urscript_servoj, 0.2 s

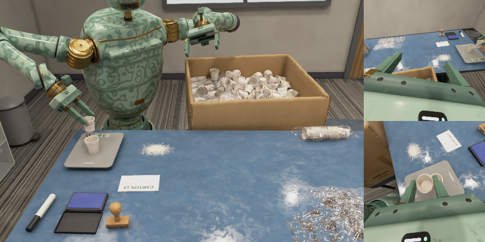R joints 68 125 -65 139 -65 32 -43, 392 -374 138, 58 40 -71, 57 -82 0, 42. L joints 109 62 -69 140 81 -57 -136, 496 94 298, 64 -67 -37, -77 -57 -29, 110. Torso joints 181. Camera 1376 -778 691, -66 57 -50, 67 75 -3
servoj([1.1844, 2.1774, -1.1406, 2.4346, -1.1315, 0.5584, -0.7508]) # right
rq_move(157) # right
servoj([1.9092, 1.0763, -1.2094, 2.4397, 1.4081, -0.9960, -2.3802]) # left
rq_move(0) # left
set_torso([0.181])

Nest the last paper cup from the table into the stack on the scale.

servoj([1.1437, 2.1010, -1.1074, 2.3550, -1.1514, 0.5667, -0.7441]) # right
rq_move(159) # right
